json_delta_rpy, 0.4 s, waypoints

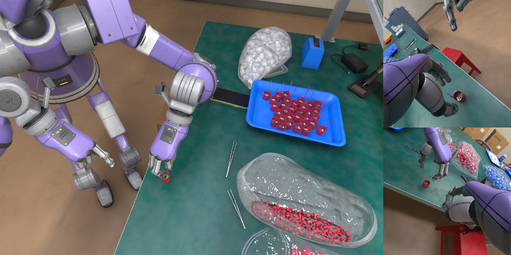R 372 -21 904, -8 -5 -100, 81 57 -10, 0, tips 33 78 95, 29 110 122, 5 40 64, -10 38 59. L 443 157 840, -1 0 -100, -50 87 1, 47, tips 15 -16 124, 24 -78 125, 7 -78 125, -10 -40 66. Camera 777 36 1453, -51 32 -80, 52 85 1

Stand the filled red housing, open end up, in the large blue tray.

{"right": {"position": {"x": -4.1, "y": -12.1, "z": 3.0}, "rotation": {"roll": -0.3, "pitch": 0.3, "yaw": 0.0}, "thumb": {"thumb_x": 0.0, "thumb_y": -0.1, "thumb_z": 0.0}, "index": {"index_x": -0.1, "index_y": 0.0, "index_z": 0.0}, "middle": {"middle_x": 0.0, "middle_y": 0.0, "middle_z": -0.1}, "ring": {"ring_x": 0.0, "ring_y": 0.0, "ring_z": -0.1}}, "left": {"position": {"x": 6.8, "y": -12.9, "z": -34.4}, "rotation": {"roll": -0.3, "pitch": -0.4, "yaw": 0.0}, "grip": 0.49, "thumb": {"thumb_x": 0.0, "thumb_y": 0.2, "thumb_z": 0.0}, "index": {"index_x": 0.0, "index_y": -0.2, "index_z": 0.0}, "ring": {"ring_x": 0.0, "ring_y": 0.0, "ring_z": 0.1}}}
